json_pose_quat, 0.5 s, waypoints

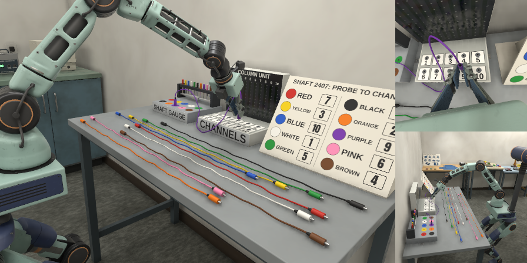R 725 -142 113, 62 14 -77, 22 -98 0, 12. Base. Camera -111 -848 402, 63 70 -33, 75 -66 3
{"arm": {"position": [0.725, -0.142, 0.113], "rotation": [0.038, -0.935, -0.102, -0.338], "gripper": 0.012}, "base": [0.000, 0.000, 0.000]}

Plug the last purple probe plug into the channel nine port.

{"arm": {"position": [0.722, -0.144, 0.104], "rotation": [0.037, -0.935, -0.103, -0.337], "gripper": 0.000}}
